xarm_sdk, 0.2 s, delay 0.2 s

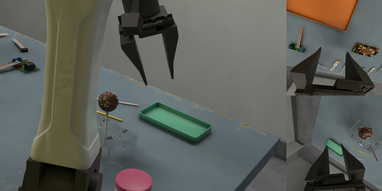R 342 -277 147, 15 -30 -94, -51 79 -34, 40. L 398 295 112, -5 1 -100, 0 100 2, 75. Camera -234 -526 412, 81 38 -44, 47 -87 11
right.set_servo_cartesian([342.1, -276.5, 147.0, -160.3, -2.2, -148.0])
right.set_gripper_position(458)
left.set_servo_cartesian([398.1, 295.4, 111.7, 179.1, -3.1, -179.8])
left.set_gripper_position(850)

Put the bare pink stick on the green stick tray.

right.set_servo_cartesian([353.8, -238.5, 157.8, -152.4, -12.4, -125.9])
